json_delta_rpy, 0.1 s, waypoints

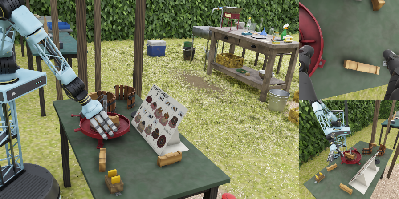R 727 -22 163, 55 21 -81, 58 -79 19, 149, tips 0 -87 176, 30 125 157, 0 85 178, -30 122 159. Base. Camera 1347 -1261 909, -28 88 -38, 94 33 6

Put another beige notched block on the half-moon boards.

{"arm": {"position": {"x": -7.5, "y": -29.4, "z": -7.5}, "rotation": {"roll": 7.8, "pitch": -3.0, "yaw": -4.9}, "thumb": {"thumb_x": 0.0, "thumb_y": -0.5, "thumb_z": 0.4}, "index": {"index_x": 0.0, "index_y": 0.3, "index_z": 0.2}, "middle": {"middle_x": 0.0, "middle_y": -0.4, "middle_z": 0.4}, "ring": {"ring_x": 0.0, "ring_y": 3.6, "ring_z": -3.6}}, "base": {"forward": -0.7, "left": 0.0, "turn_left": 0.0}}
